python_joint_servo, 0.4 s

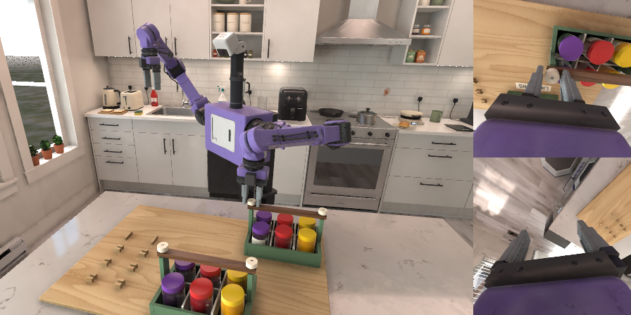R joints 160 33 63 84 24 -148 107, 386 -174 1402, 0 0 -100, 0 100 0, 94. L joints 58 115 129 127 71 109 -162, 321 450 1093, 0 0 -100, -59 81 0, 36. Torso joints 808. Base. Camera 867 1063 1564, -57 -74 -36, -79 61 2
right.servo_j([2.794, 0.582, 1.094, 1.465, 0.419, -2.576, 1.869])
right.gripper.move(0.094)
left.servo_j([1.020, 2.011, 2.255, 2.222, 1.241, 1.911, -2.835])
left.gripper.move(0.036)
torso.move(0.808)
base.move(0.000, 0.000, 0.000)

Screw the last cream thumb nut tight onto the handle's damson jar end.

right.servo_j([2.795, 0.583, 1.094, 1.466, 0.419, -2.576, 1.869])
left.servo_j([1.015, 2.009, 2.316, 2.203, 1.240, 1.980, -2.874])
left.gripper.move(0.060)
